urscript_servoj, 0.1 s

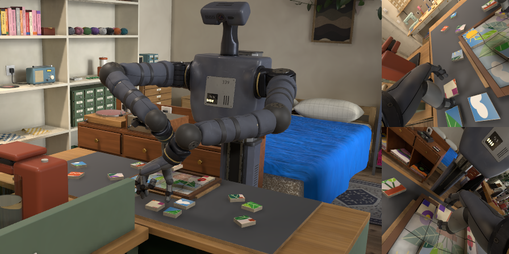R joints 94 17 -113 91 -44 85 64, 371 -48 53, -12 0 -99, -99 4 12, 38, tips 15 21 124, 23 74 125, 6 74 125, -10 41 57, -22 41 51. L joints 77 20 -82 53 110 -65 -60, 648 66 47, 0 0 -100, -11 99 0, 59, tips 15 -10 124, 24 -84 125, 7 -84 125, -10 -40 66, -21 -39 60. Torso joints 694. Base. Camera 1718 781 540, -85 -48 -22, -50 87 3
servoj([1.6436, 0.2951, -1.9808, 1.5796, -0.7649, 1.4795, 1.1091]) # right
rq_move(155) # right
set_thumb([0.015, 0.021, 0.124]) # right
set_index([0.023, 0.074, 0.125]) # right
set_middle([0.006, 0.074, 0.125]) # right
set_ring([-0.010, 0.041, 0.057]) # right
set_little([-0.022, 0.041, 0.051]) # right
servoj([1.3512, 0.3512, -1.4278, 0.9207, 1.9211, -1.1263, -1.0455]) # left
rq_move(98) # left
set_thumb([0.015, -0.010, 0.124]) # left
set_index([0.024, -0.084, 0.125]) # left
set_middle([0.007, -0.084, 0.125]) # left
set_ring([-0.010, -0.040, 0.066]) # left
set_little([-0.021, -0.039, 0.060]) # left
set_torso([0.694])
set_base([0.000, 0.000, 0.0000])

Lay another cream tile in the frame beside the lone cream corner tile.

servoj([1.6426, 0.2961, -1.9789, 1.5826, -0.7648, 1.4767, 1.1076]) # right
rq_move(195) # right
set_thumb([0.016, 0.037, 0.121]) # right
set_index([0.022, 0.065, 0.124]) # right
set_middle([0.006, 0.066, 0.123]) # right
set_ring([-0.011, 0.042, 0.056]) # right
set_little([-0.021, 0.041, 0.052]) # right
servoj([1.3512, 0.3489, -1.4275, 0.9154, 1.9180, -1.1259, -1.0545]) # left
rq_move(99) # left
set_thumb([0.016, -0.010, 0.124]) # left
set_ring([-0.010, -0.041, 0.066]) # left
set_base([0.000, 0.000, -0.0003])
